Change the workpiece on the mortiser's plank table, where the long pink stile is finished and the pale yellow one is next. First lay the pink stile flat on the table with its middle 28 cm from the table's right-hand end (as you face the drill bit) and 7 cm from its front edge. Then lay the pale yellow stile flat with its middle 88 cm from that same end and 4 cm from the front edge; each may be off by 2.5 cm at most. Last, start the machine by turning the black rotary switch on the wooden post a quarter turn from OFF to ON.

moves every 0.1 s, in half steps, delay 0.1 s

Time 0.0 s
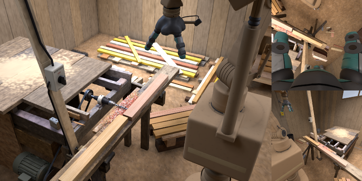C534 R531613498500600500452500412133t500420620i570540620m430540620e631575538

hold
R500504500
R500514500e500516500
R500528500e500532500
R500542500e500544500
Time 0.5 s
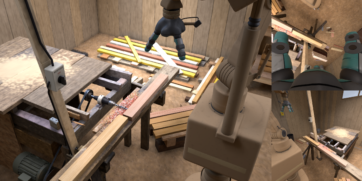C534 R531616498500600500452500412133t500420620i570540620m430540620e631578538

R500552500e502544500
R502554500e502544500
R502546500e502542500
R500542500e500542500
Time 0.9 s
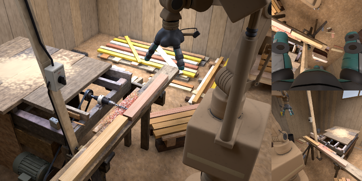C534 R531626498500600500452500412133t500420620i570540620m430540620e631587538

R500540500e500542500
R500542500e500542500
R500540500e500542500
R500540500e500542500
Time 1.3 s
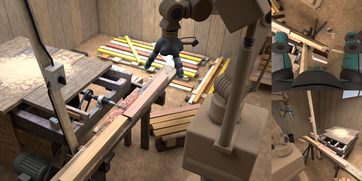C534 R531635498500600500452500412133t500420620i570540620m430540620e631596538

R500540500e500542500
R500536500e500542500
R502524500e498538500
hold
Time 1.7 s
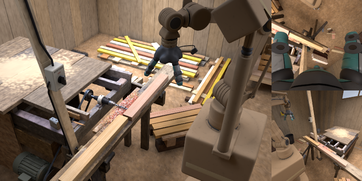C534 R531642498500600500452500412133t500420620i570540620m430540620e631605538

hold
hold
hold
hold
R499514518t500502500i498499500m502499500
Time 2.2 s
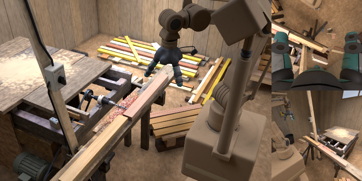C534 R531642498500600500452500412133t500420620i570540620m430540620e631605538

R498526538500502500500t500505500i496498500m504498500
R499538559500506500500i496498500m504498500
R499546571500508500500t500504500i497498500m503498500
R499556581502508500500t500504500i497498500m503498500
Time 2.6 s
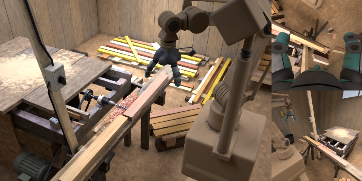C534 R531648507500600500450500413130t500424620i565538620m435538620e636606536

R498562589502508500500t500506501i493496502m507496502
R497564595502510500500t500500499i500500499m500500499
R497564597502510500500t500502500i498499500m502499500
R499566597502510500500t500511502i487492502m513492502
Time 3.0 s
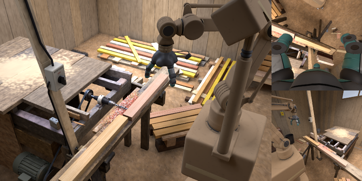C534 R530661525500600500445500417122t500428620i562536621m438536621e639607530

R499566595502510500500t500500499i501500499m499500499
R497564595502510500500t500497499
R497564597502510500500
R497564597502510500500
